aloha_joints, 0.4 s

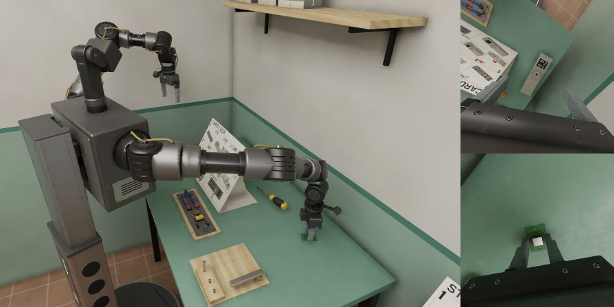R joints 90 45 -125 59 -59 17 -27, 569 -529 17, 0 0 -100, -70 -71 0, 32. L joints 138 31 -134 92 -75 39 141, 538 335 364, 0 0 -100, 0 100 0, 110. Torso joints 742. Base. Camera -288 -989 874, 60 64 -48, 73 -68 1
[2.410, 0.546, -2.332, 1.613, -1.300, 0.679, 2.457, 1.00, 1.563, 0.789, -2.181, 1.035, -1.027, 0.295, -0.465, 0.29, 0.742, 0.000, 0.000, 0.000]

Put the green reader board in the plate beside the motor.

[2.410, 0.546, -2.332, 1.613, -1.300, 0.679, 2.456, 1.00, 1.563, 0.787, -2.181, 1.032, -1.027, 0.296, -0.465, 0.00, 0.742, 0.000, 0.000, 0.000]
